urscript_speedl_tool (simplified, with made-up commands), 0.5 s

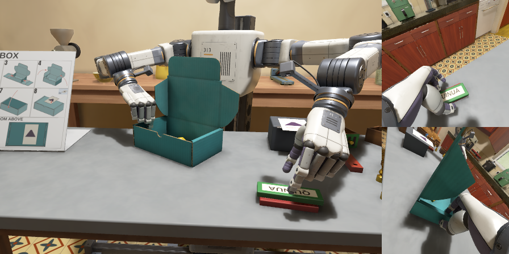R -130 242 735, 7 99 -8, 69 -11 -71, 0, tips 16 35 124, 16 53 126, 7 45 63, -10 43 56, -22 41 51. L 188 232 426, -35 93 8, 23 0 97, 42, tips 15 -8 125, 15 -85 126, 6 -44 74, -10 -40 66, -22 -39 59. Base. Camera 287, 0 31 95, 100 -1 0

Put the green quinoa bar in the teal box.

right: speedl(in_tool([0.000, 0.000, 0.000, 0.00, 0.00, 0.00]), a=5)
right: rq_move(255)
right: set_thumb([0.000, 0.000, 0.000])
right: set_index([0.000, 0.000, 0.000])
right: set_middle([0.000, 0.000, 0.000])
right: set_ring([0.000, 0.000, 0.000])
right: set_little([0.000, 0.000, 0.000])
left: speedl(in_tool([-0.019, 0.006, 0.040, -0.01, 0.00, 0.02]), a=5)
left: rq_move(148)
left: set_thumb([0.000, -0.006, 0.000])
left: set_index([0.000, 0.004, 0.000])
left: set_middle([0.000, 0.000, 0.000])
left: set_ring([0.000, 0.000, 0.000])
left: set_little([0.000, 0.000, 0.000])
set_base([0.000, 0.000, 0.000])
